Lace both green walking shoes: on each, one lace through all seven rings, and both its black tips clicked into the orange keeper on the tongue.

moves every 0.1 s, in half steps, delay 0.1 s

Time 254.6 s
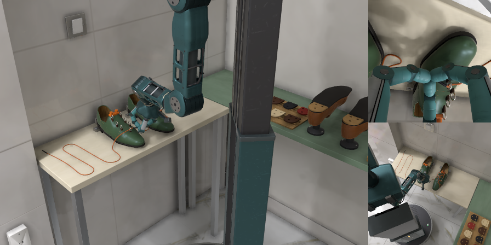C529 R452720630462591519421479442000t500493636i508505637m493504637e501653558

R532502508494510499500
R556506506490524495500
R573510503483538492500
R583516496482548490500
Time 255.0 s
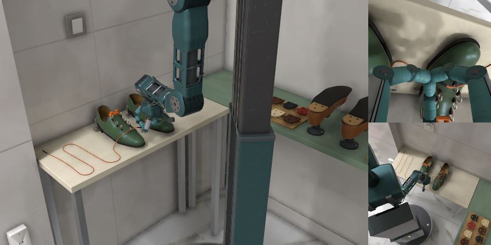C529 R459721632464592518417478449000t500493636i508505637m493504637e501653558

R586520492482550490500
R586522485483552492500
R577520483484554494500
R546514482482564495500
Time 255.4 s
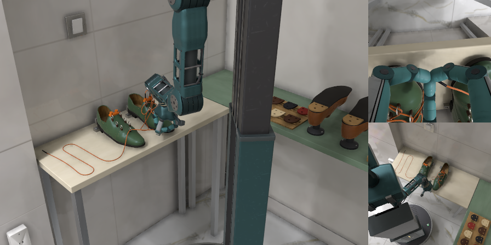C529 R476725630476596516404478484000t500493636i508505637m493504637e501652559

R506506487479572497500
R462510496479566497500
R437518502482552498500
R444524505489530498500
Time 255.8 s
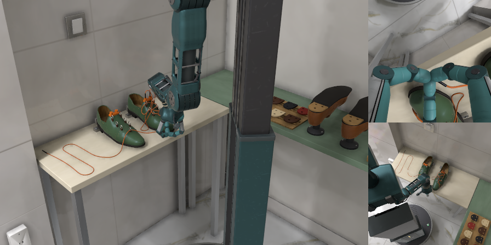C529 R480727627485598512407481532000t500493636i508505637m493504637e498652567

R467522505496512500500i495498497m504497497
R488514500498502501500t500501500i498499499m502499499
Rt500499500i501500500m499500500
Rt500498500i501501500m499501500
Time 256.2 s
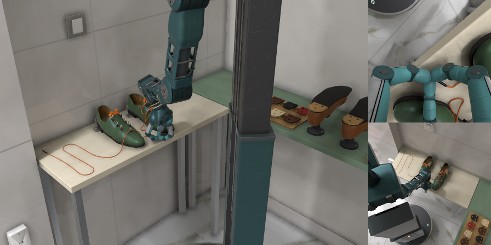C529 R472731628487599509412484545000t500493636i508505637m492504637e493650575

R500500500t500498500i502501500m498501500
Rt500494500i505503500m495503500
Ri504502499m496502499
Rt500496500
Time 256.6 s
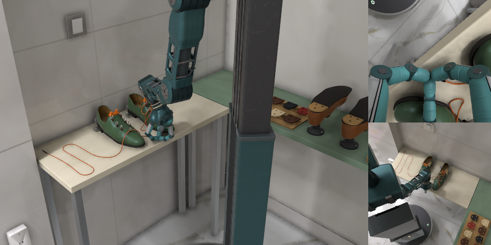C529 R472731628487599509412484545007t500490636i511506637m490506637e493650575

hold
hold
hold
hold
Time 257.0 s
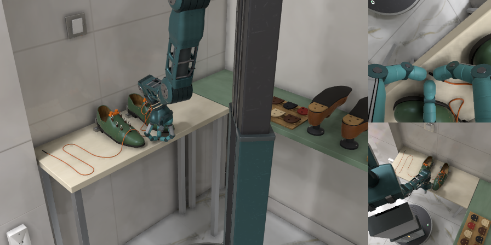C529 R472731628487599509412484545013t500486636i513508636m487507636e493650575

R497486502500494500500
R493474504501480497500
R484478508499444491500
R477490512497410485500
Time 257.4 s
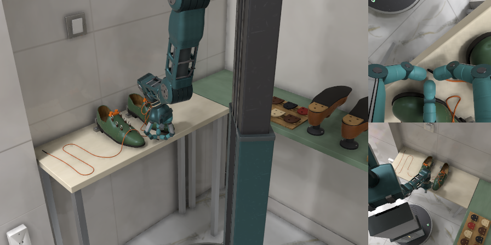C529 R471729628487599509410485540013t500486636i513508636m487507636e493650574

R470494517498390482500
R472494516500392481500
R477496512500412486500
R484500508501438490500
